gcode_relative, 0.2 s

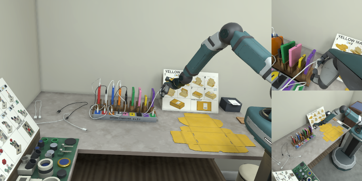R 406 -583 160, 44 -5 -90, -1 -100 5, 1, tips 19 35 108, 18 59 108, 7 45 63. Base. Camera 695 742 707, -9 -93 -37, -99 6 10

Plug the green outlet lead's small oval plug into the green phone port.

G91 G1 X24.6 Y8.9 Z15.4 A0.8 B-0.8 C1.3 S0.0
M100 (thumb) 0.9 3.5 -3.9
M100 (index) 0.6 -3.0 -3.5
